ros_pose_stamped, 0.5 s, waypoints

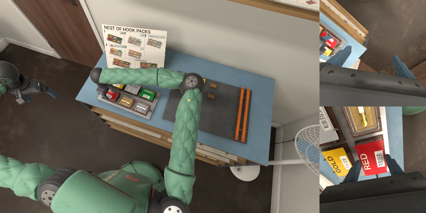R 627 247 60, 0 0 -100, -98 21 0, 65. L 445 470 291, 0 0 -100, -34 94 0, 110. Base. Camera 214 -148 1000, 37 5 -93, 17 -99 2
right_pose: {position: {x: 0.6270, y: 0.2472, z: 0.0599}, orientation: {x: -0.627, y: 0.779, z: 0.000, w: 0.001}}
right_gripper: {position: 0.0652}
left_pose: {position: {x: 0.4448, y: 0.4704, z: 0.2908}, orientation: {x: -0.171, y: 0.985, z: -0.001, w: 0.001}}
left_gripper: {position: 0.1100}
base: {forward: 0.0000, left: 0.0000, turn_left: 0.000}

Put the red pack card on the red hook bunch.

right_pose: {position: {x: 0.6275, y: 0.2474, z: 0.0421}, orientation: {x: -0.624, y: 0.781, z: -0.002, w: -0.001}}
right_gripper: {position: 0.0621}
left_pose: {position: {x: 0.4450, y: 0.4704, z: 0.2907}, orientation: {x: -0.168, y: 0.986, z: 0.001, w: 0.000}}
